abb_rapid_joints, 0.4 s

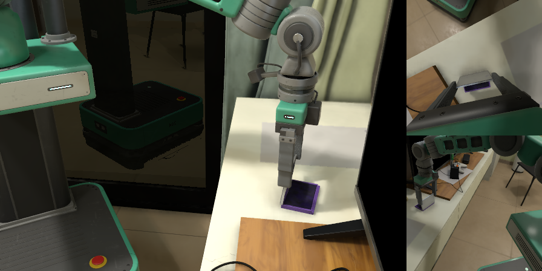R joints -46 78 -17 56 0 62 3, 519 473 69, 1 1 -100, -68 74 0, 96. Torso joints 403. Camera 1062 22 500, -80 39 -47, 44 90 -1
MoveAbsJ [-45.9,77.9,-16.5,55.7,0.2,62.0,3.1], vmax, fine, tool0;
g_MoveTo 96.0;
Set_torso [402.8];

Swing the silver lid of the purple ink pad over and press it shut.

MoveAbsJ [-45.9,78.1,-16.5,55.3,0.1,62.1,3.1], vmax, fine, tool0;
g_MoveTo 110.0;
